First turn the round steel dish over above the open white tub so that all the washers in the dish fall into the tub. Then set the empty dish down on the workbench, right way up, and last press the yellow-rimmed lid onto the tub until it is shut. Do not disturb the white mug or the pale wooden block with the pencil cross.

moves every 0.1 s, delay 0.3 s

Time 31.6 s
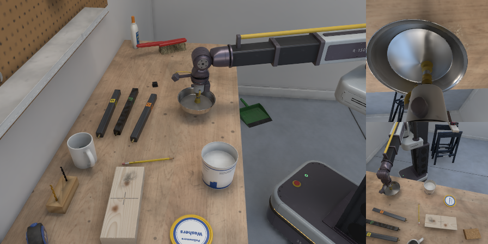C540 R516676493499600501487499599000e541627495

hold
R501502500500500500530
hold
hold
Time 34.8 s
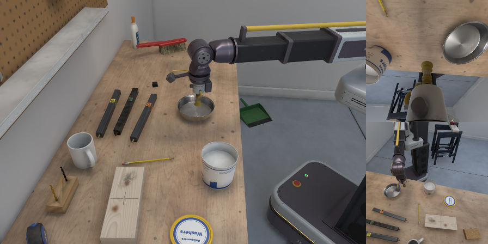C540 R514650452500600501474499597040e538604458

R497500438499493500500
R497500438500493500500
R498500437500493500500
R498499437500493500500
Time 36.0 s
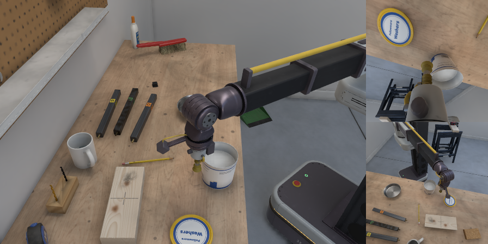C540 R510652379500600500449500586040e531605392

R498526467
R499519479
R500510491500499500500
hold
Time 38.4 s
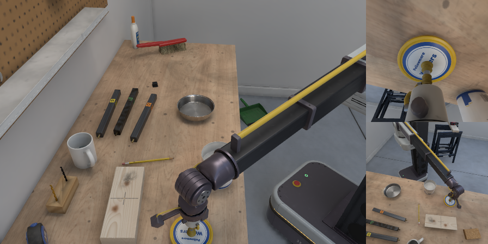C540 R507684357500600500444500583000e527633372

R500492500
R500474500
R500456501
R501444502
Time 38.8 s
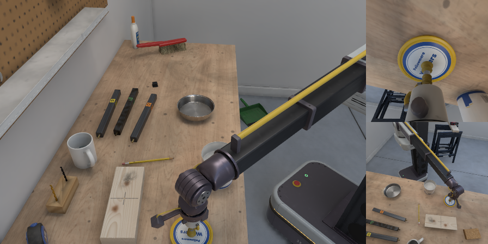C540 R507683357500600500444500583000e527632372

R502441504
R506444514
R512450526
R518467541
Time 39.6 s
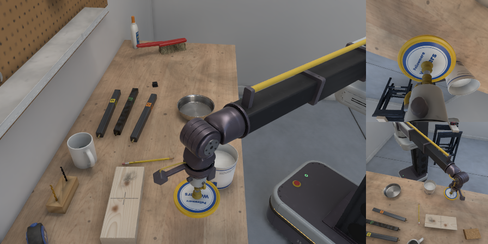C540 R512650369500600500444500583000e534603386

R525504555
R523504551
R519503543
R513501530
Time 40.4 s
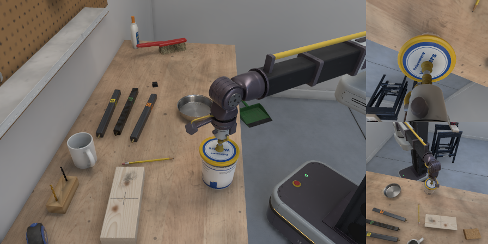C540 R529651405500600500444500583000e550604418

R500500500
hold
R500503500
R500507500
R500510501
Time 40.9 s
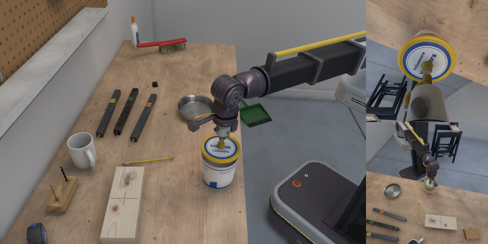C540 R529651406500600500444500583000e551604419

R499511501
R499510500
R500509499
R500508500
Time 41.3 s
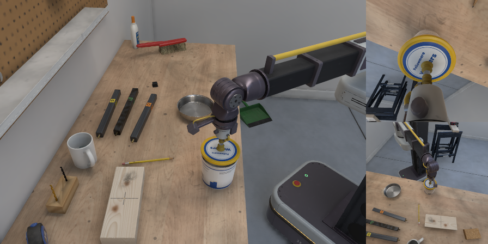C540 R529654407500600500444500583000e551607419

R500506500
R500505500
R500504500
hold
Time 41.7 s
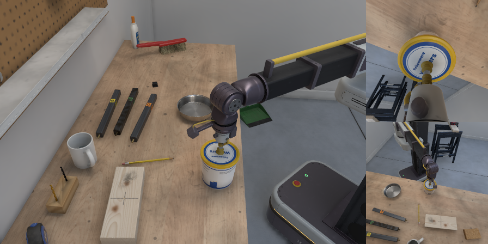C540 R529657406500600500444500583000e550610419

hold
R500498500
R500495500
R500493500
R501494501
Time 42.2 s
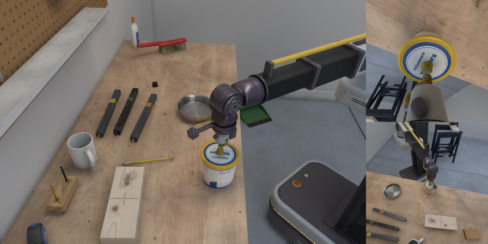C540 R529658406500600500444500583000e551610419

hold
R501500501
R500503500
R500505500
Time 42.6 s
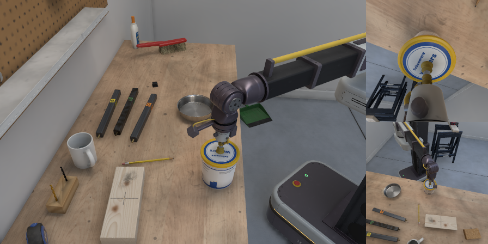C540 R529656407500600500444500583000e551608419

R500505500
R500505500
R500505500
hold
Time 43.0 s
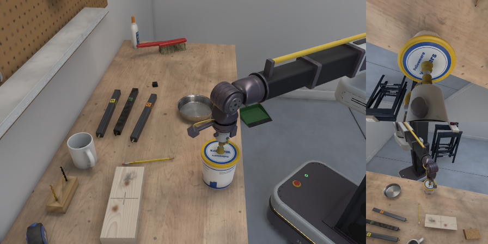C540 R529657407500600500444500583000e551609419

hold
hold
R499500499
R499497499
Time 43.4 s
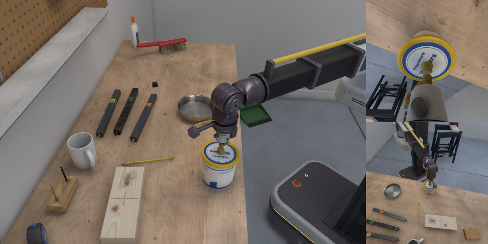C540 R529657407499600500444500583000e551610419

R499495499
R500494500
R500497500
R500500500
R500503500
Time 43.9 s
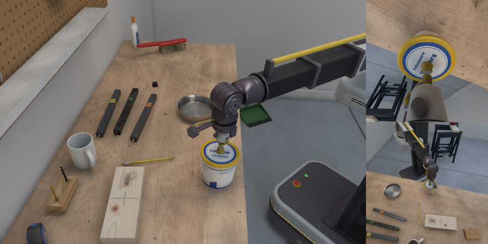C540 R529656406500600500444500583000e551608419

R500505500
R500505500
R500505500
R500503500
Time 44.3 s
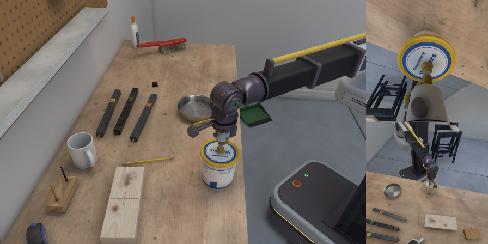C540 R529657406500600500444500583000e551609419

R500502500
hold
hold
R500498500
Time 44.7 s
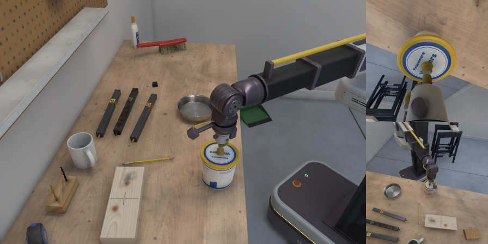C540 R529658406500600500444500583000e550610419

R500495500
R499493500
R499494500
hold
R500500500
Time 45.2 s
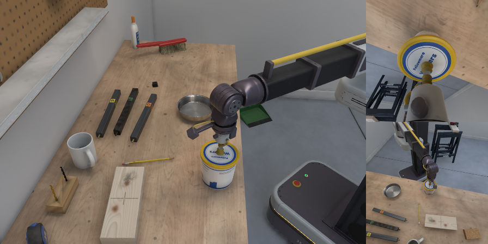C540 R529657406500600500444500583000e551609419

R500503500
R500505500
R500506500
R500505500
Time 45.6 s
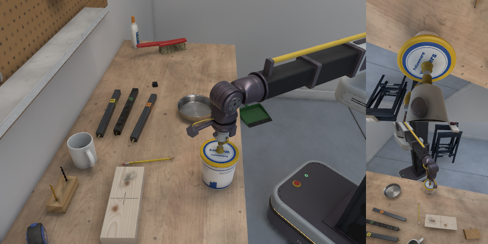C540 R529656406500600500444500583000e550609419

R500505500
hold
hold
hold
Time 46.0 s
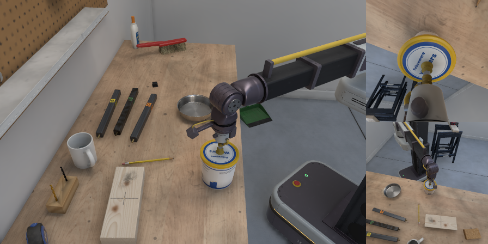C540 R529657406500600500444500583000e550610419

R500507500
R500511500
R501515500
R501519500
R501518500
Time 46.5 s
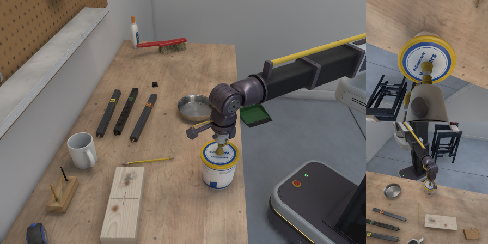C540 R528658406500600500444500583000e550610418

R500515500
hold
R500514500
hold
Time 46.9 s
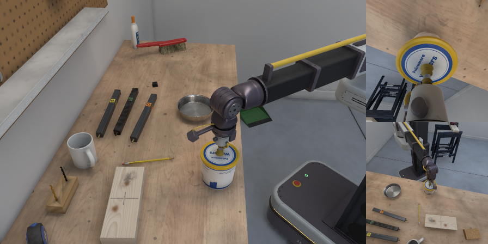C540 R529660406499600500444500583000e550613419

hold
R500506500
R500499500
R500495500
R500493500
R500494500
hold
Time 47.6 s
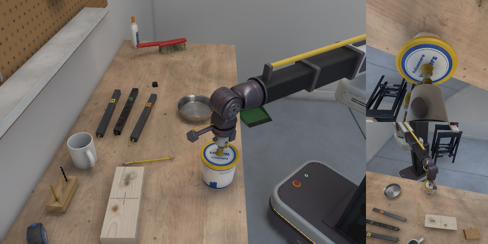C540 R529660406500600500444500583000e550612419

R500499500
hold
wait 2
R500503500
R500506500
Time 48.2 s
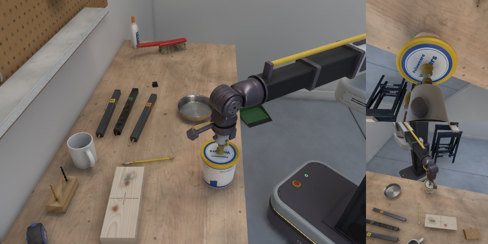C540 R529658406500600500444500583000e550610419

R500506500
R500503500500500500530
hold
hold
hold
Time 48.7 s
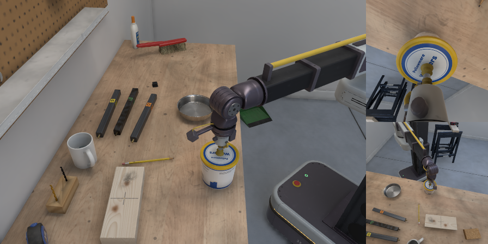C540 R529660406500600500444500583000e550612419

hold
R499500500
R499497500
R500490500
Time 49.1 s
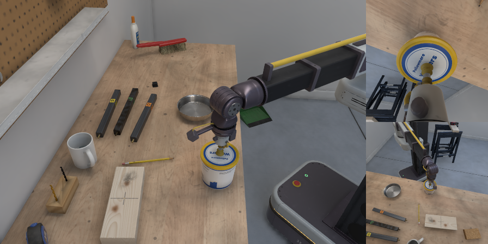C540 R529660406500600500444500583040e550612419

R500480500
R503465502
R508455505
R518453511
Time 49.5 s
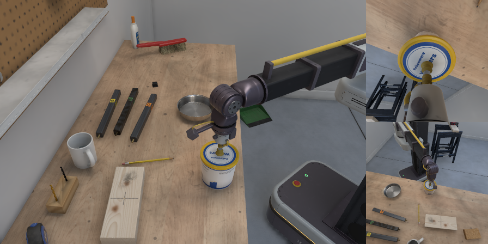C540 R529656406500600500444500583040e550608419

R528459516
R534466520
R534472520
R526480516
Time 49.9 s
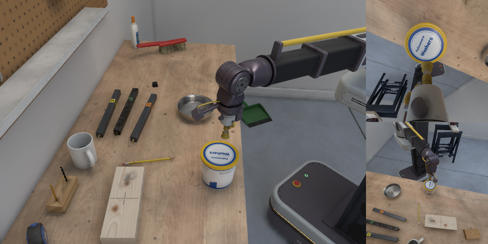C540 R535639410500600500444500583040e556594422

R517488510
R508495504
R503498501
hold
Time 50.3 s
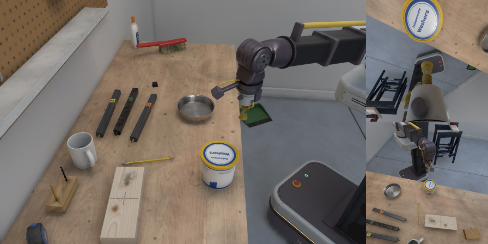C540 R545630416500600500444500583040e567586428

hold
hold
hold
hold
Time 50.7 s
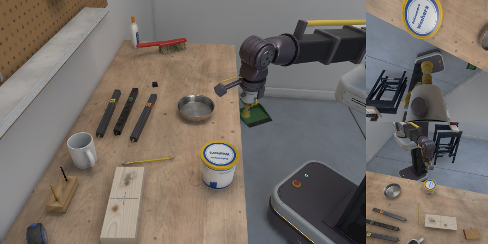C540 R546630416500600500444500583040e567586428

hold
hold
hold
hold
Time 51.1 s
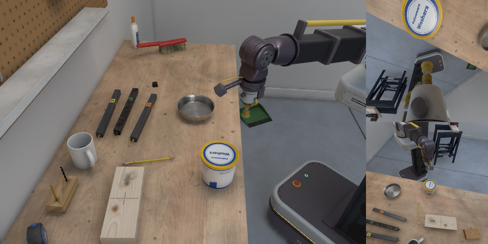C540 R546630416500600500444500583040e567586428

hold
hold
hold
hold
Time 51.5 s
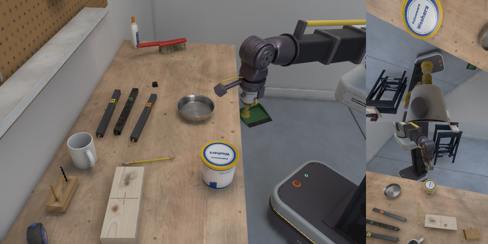C540 R546630416500600500444500583040e567586428

done
